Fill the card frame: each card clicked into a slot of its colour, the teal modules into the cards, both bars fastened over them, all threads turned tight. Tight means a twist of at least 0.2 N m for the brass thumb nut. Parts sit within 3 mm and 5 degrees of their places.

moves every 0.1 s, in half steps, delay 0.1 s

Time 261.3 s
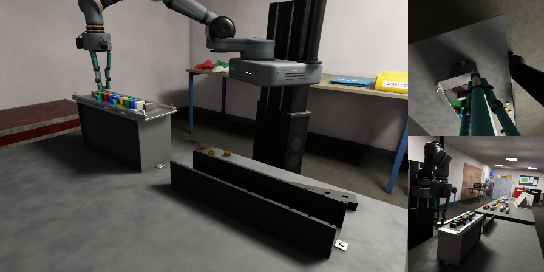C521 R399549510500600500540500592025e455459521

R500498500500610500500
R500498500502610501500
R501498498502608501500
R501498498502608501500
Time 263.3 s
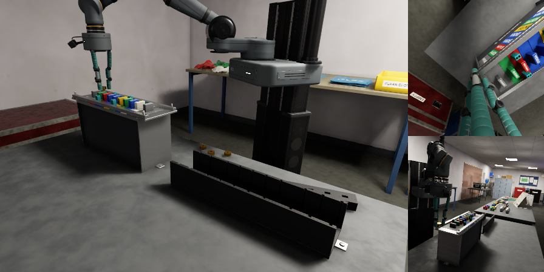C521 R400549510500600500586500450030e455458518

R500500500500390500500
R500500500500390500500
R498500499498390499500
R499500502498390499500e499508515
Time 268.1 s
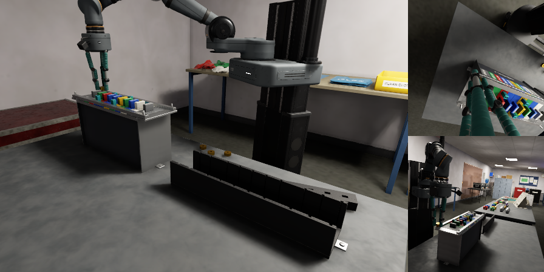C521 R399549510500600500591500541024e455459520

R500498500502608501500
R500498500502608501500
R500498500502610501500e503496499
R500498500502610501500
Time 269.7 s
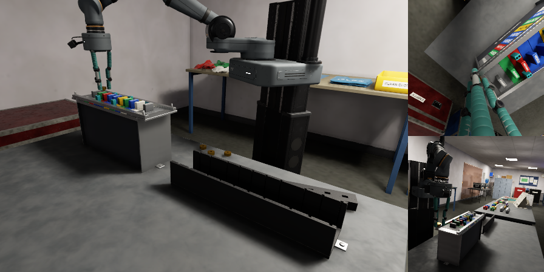C521 R400549510500600500586500449030e455458518

R500502500500390500500
R500500500498392499500
R500500500498390499500
R500500500498390499500
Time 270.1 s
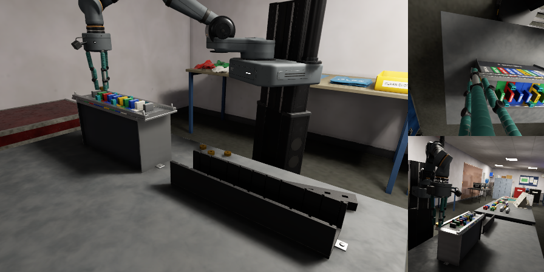C521 R400549510500600500592500539030e455458520

R500500500500390500500
R500500500500390500500
R500500500498390499500
R500500500498392499500
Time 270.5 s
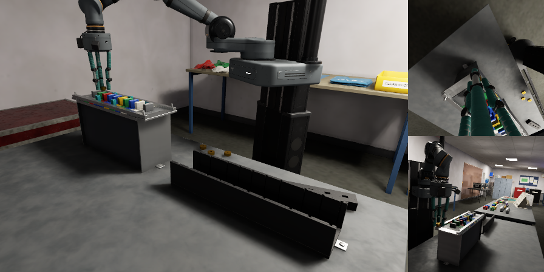C521 R400549510500600500542500591030e455459521

R499500502500392500500e499510511
R500500500500390500500
R502500501501390498500
R500500500499390497500
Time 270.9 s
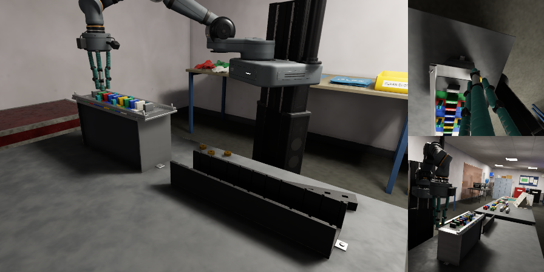C521 R400549510499600500452500588030e455460522

R498500499498390499500
R499500502500390500500
R502500501500390500500
R501500498500392500500
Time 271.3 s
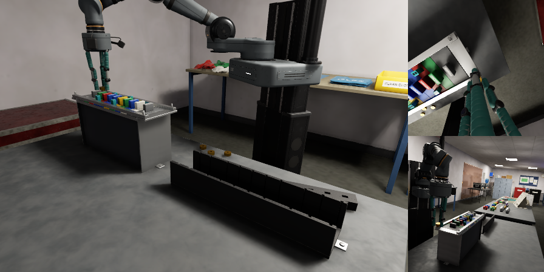C521 R399549510500600500405500533030e455461523

R501500498500390500500
R500500500501390498500
R499500502501390498500
R500500500498390499500
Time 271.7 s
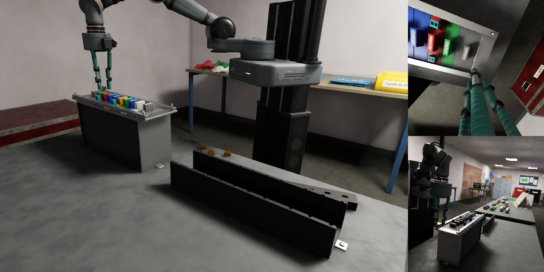C521 R400549510500600500417500443030e455461523

R500500500498398499500
R500500500500436500500
hold
hold
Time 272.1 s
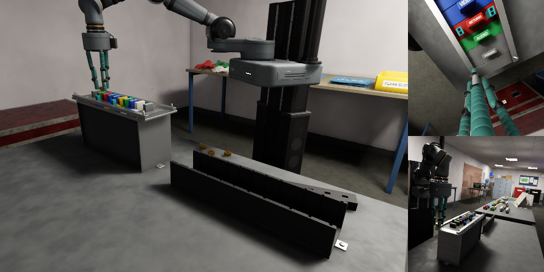C521 R400549510500600500464500407030e455461523

R500500500500500500500
hold
hold
R500500500500504500470
R500500500500506500500
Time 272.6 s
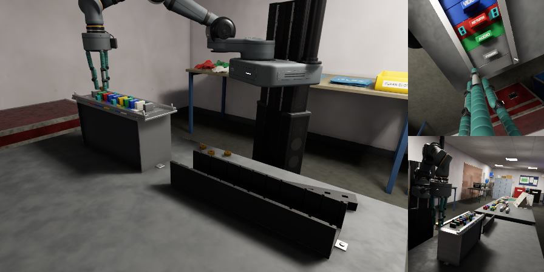C521 R400549510500600500464500407030e455461523

R500498500
R500496500500508500500
R500496500500544500500
R500496500500582500500
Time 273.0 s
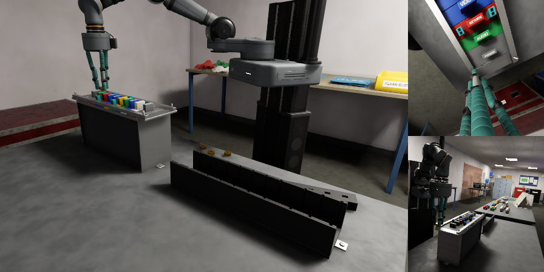C521 R399549510500600500455500410024e455461523

R500496500500600500500e501500503
R502496501502602501500
R502496501502602501500
R500496500502602501500
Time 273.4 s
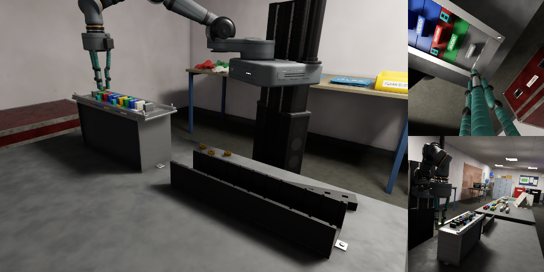C521 R399549510500600500411500455024e455461523

R500496500502602501500
R500494500502602501500
R502494501502602501500
R502494501500604500500
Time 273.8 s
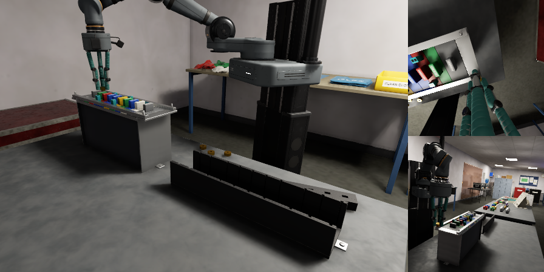C521 R399549510500600500405500531024e455460522

R502494501500602500500e500498500
R500494500502602501500
R500494500502602501500
R500494500502602501500
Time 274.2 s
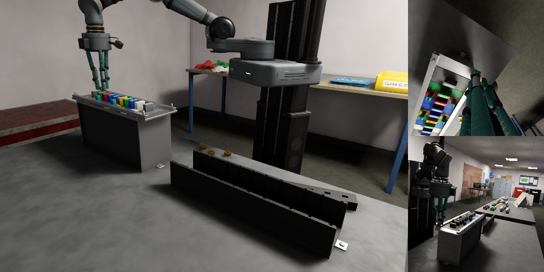C521 R399549510500600500463500593024e455460522

R502494501502602501500
R502494501502602501500
R500494500502602501500e503498499
R500494500502602501500
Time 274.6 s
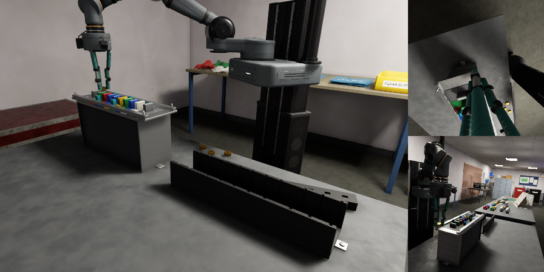C521 R399549510500600499529500596024e455459521

R500494500502602501500
R501494498502602501500
R501494498502604501500
R500494500502604501500
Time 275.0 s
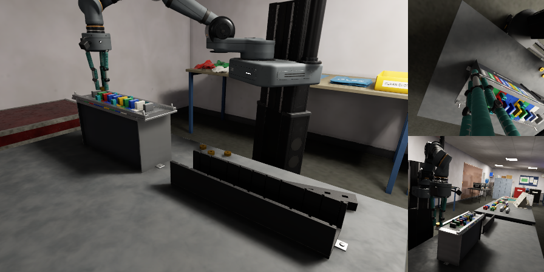C521 R399549510500600499588500548024e455459521

R500494500502604501500
R500494500502604501500
R501494498502606501500
R501494498502608501500
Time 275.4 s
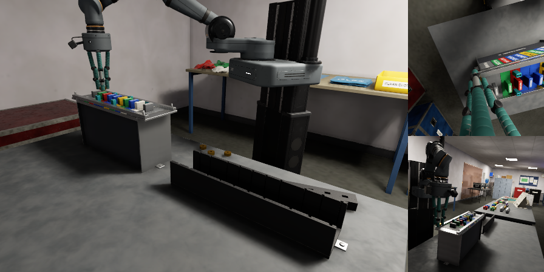C521 R399549510500600500597500474024e455458519

R500494500500610500500
R502494501500604500500
R500496500500562500500
R500496500500524500500
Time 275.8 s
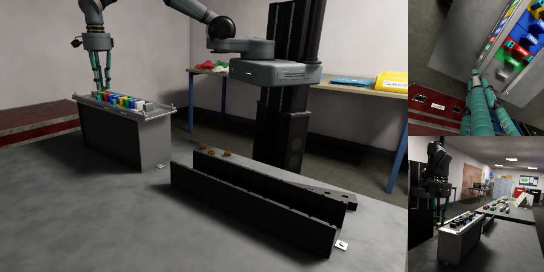C521 R399548510500600500552500414024e455458517

hold
R500496500500504500500
hold
R500496500500502500510
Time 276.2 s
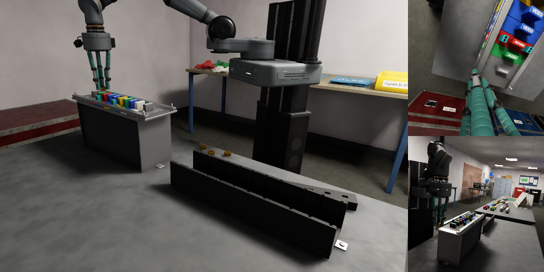C521 R399548510500600500543500410024e455458517

R500496500500502500507
R500498500
hold
R503502499500494500500
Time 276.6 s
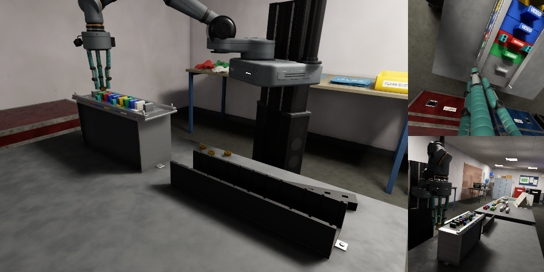C521 R399548510500600500543500409032e455458517

R503502499500460500500
R502500501500424500500
R499500502500408500500
R500500500500406500500e497504514
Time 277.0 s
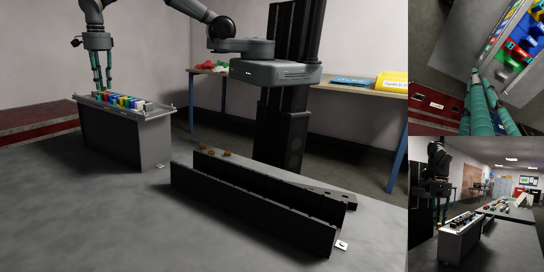C521 R400548510500600500573500432032e456457518

R500500500500406500500
R499500502498404499500
R500500500498404499500
R501500498500406500500
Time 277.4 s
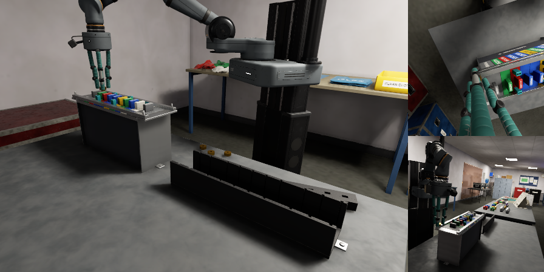C521 R399548510500600500599500489032e455458520

R501500498500406500500
R500500500498406499500
R499500502499406497500
R500498500500412500500
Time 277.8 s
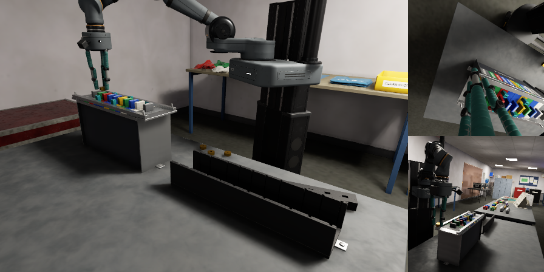C521 R400548510500600500582500557032e455459521

R500484500500444500500
R501470503
R500466500
R500470500
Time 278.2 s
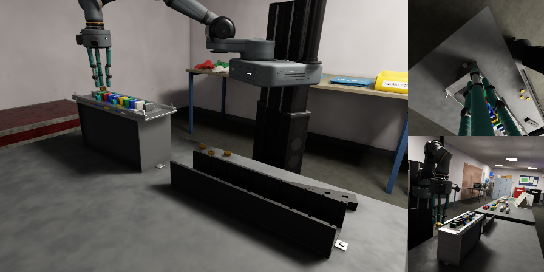C521 R400545510500600500551500586032e456458521

R500482500
R500494500500500500500
hold
hold
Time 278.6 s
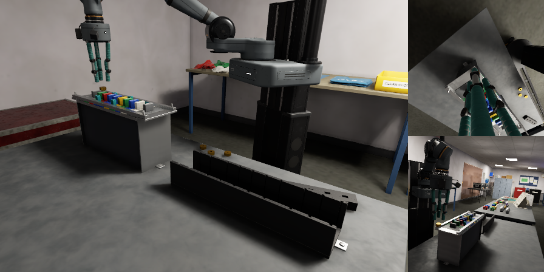C521 R400540510500600500551500586032e457457521

B498502500
B494509500
B489520500
B483531500
B477539499
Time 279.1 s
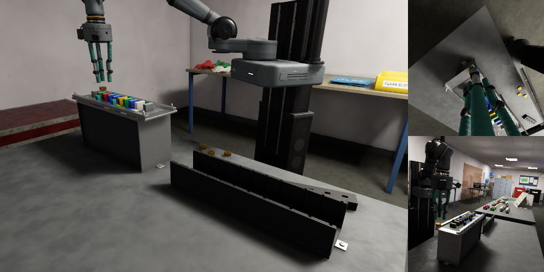C521 R404541506500600500551500586032e464457516

B473545499
B470551499
B468554499
B468556499
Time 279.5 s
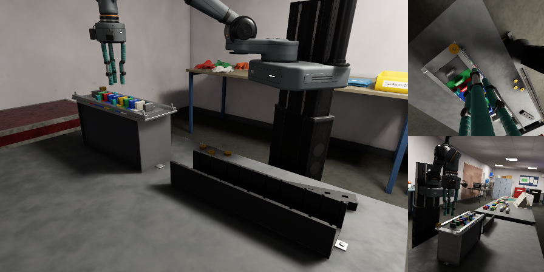C521 R421541494500600500551500586032e478457505

B469554499
B469551499
R498500504 B472547499
B477540500
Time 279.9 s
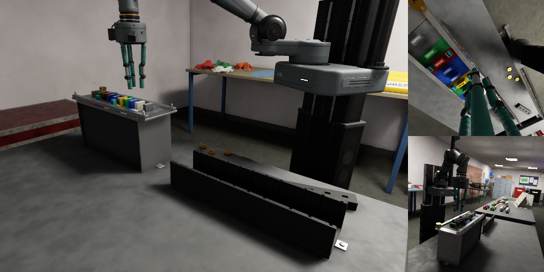C521 R445540475500600500552500586032e504457484

B482531500
B487522500
B492512499
hold
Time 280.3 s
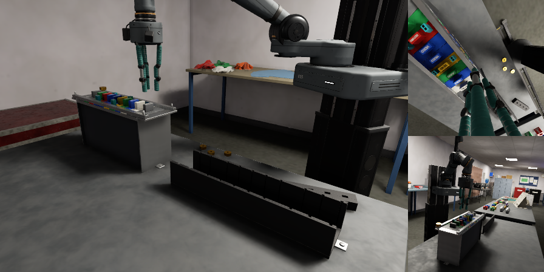C521 R456540466500600500552500586032e513457477

hold
hold
hold
hold
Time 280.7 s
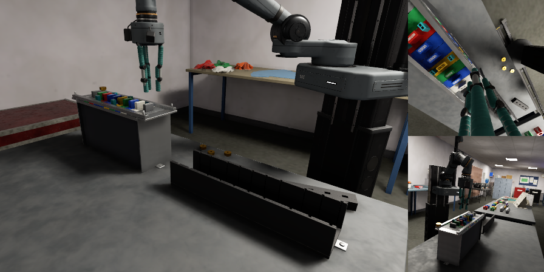C521 R456541467500600500552500586032e514457477

hold
hold
R516500503500490500510
R535500506500478500500
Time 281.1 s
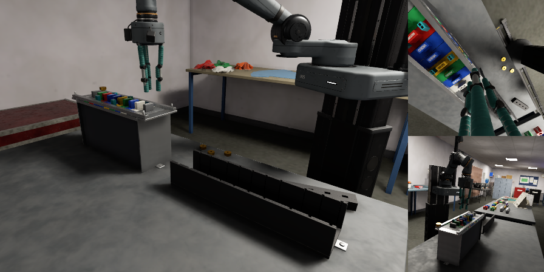C521 R457541467500600500551500586032e515455478

R550498511500470500500
R558498513500466500500
R560500514498462499500
R561500512499462497500
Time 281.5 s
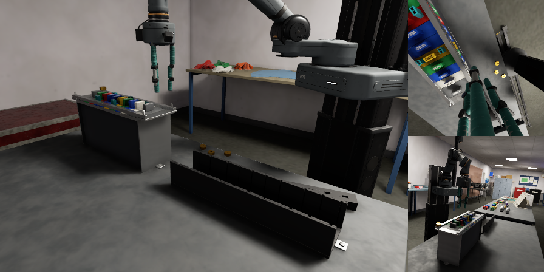C521 R467540469499600500533500594042e522448480

R561500512501462498500
R559500511501462498500
R561498512499464497500
R560500514499464497500
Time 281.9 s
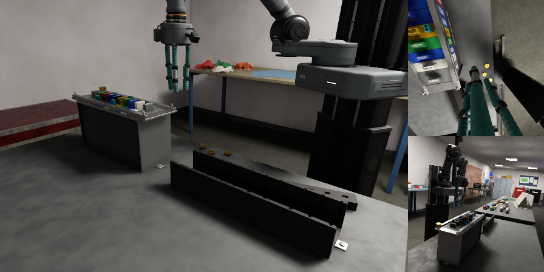C521 R480541472499600500504500600042e531440484

R558502513499462497500
R555504511501462498500
R547510509501464498500
R539520506499464497500
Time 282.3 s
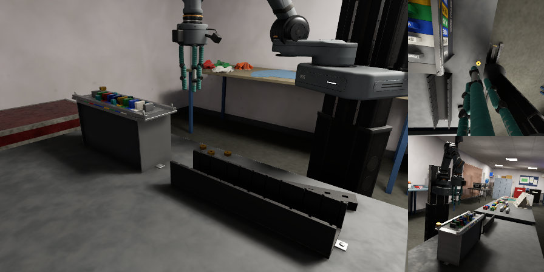C521 R493541475499600500472500596042e541434488

R535542506499464497500
R532564507501464498500
R520584505500464500500
R508598502498462499500
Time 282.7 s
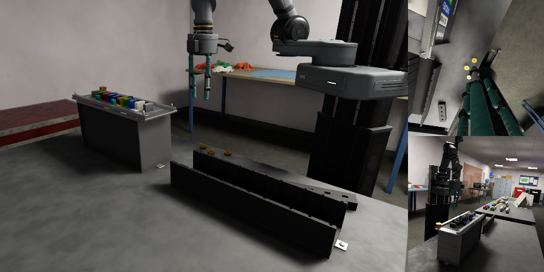C521 R501552476500600500446500584042e537437488

R504606500498462499500
R500604500500466500500
R500592500499476502500
R500576500499486502500
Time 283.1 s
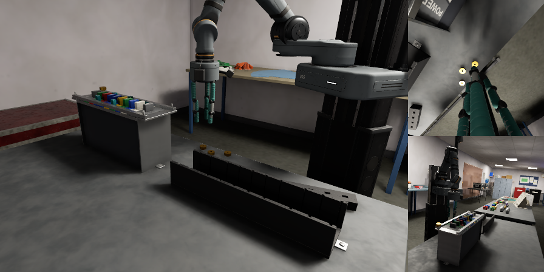C521 R501573477501600500427500569042e527447485

R500554500499494502500
R498534499
R498518499
R500508500
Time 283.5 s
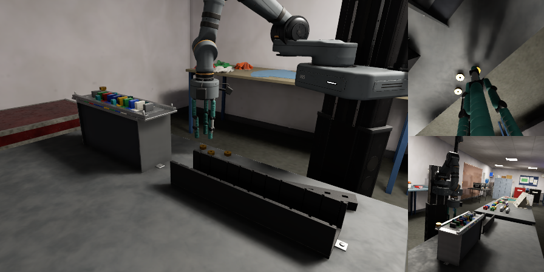C521 R501586476500600500423500564042e520456483

hold
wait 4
R499500502
hold
hold
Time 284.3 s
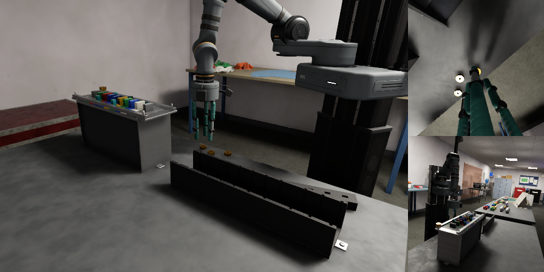C521 R501587477500600500423500564042e519457483

hold
R496524503500500500494
R496546505e480540499
R497554505e481548502
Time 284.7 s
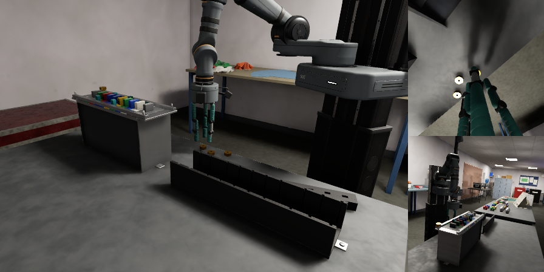C521 R501592477500600500423500564035e517462483

R497544501
R500524500
R501508498
hold
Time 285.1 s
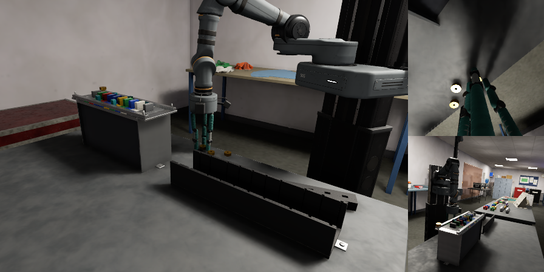C521 R500598477500600500423500564036e515467483

R502500501500500500464
hold
R500500500
hold
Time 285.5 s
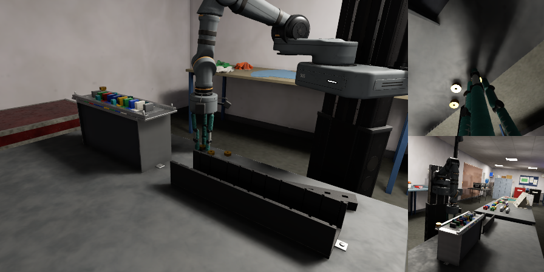C521 R501598477500600500423500564027e515467482

hold
hold
hold
hold
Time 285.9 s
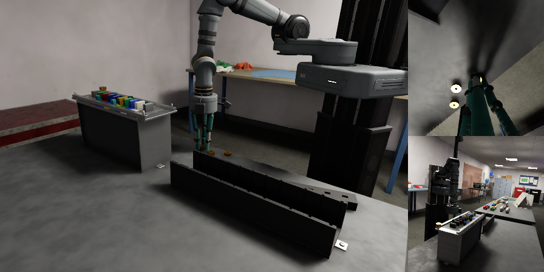C521 R501598477500600500423500564024e515467482

R500496500
R500476500500498500500
R500454500500496500500
R500430500500486500500
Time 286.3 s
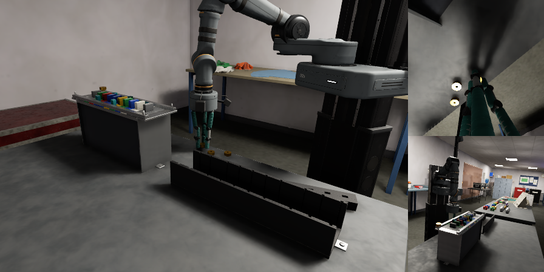C521 R500593477500600500422500563023e517463483

R500414500501474498500
R500406500501466498500
R497402501501464498500
R499400502501466498500
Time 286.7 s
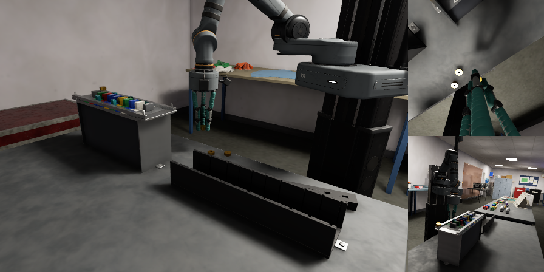C521 R500575477500600500411500546023e524451485

R500400500501466498500
R498400499500464500500
R498400499500464500500
R498400499501466498500e558468517
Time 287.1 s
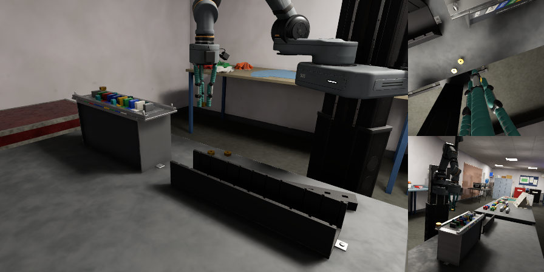C521 R500553477499600500402499521023e537437490

R498402499501466498500
R498416499501470498500
R498436499501478498500
R499468497501488498500
